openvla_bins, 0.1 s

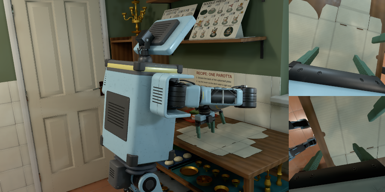R 354 215 1563, 11 96 24, 84 -22 49, 98. L 456 178 1706, 29 94 -16, -85 18 -50, 110. Base. Camera 650, -7 -97 -21

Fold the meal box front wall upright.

128 128 128 128 128 128 227 128 144 131 128 128 128 218 128 128 128
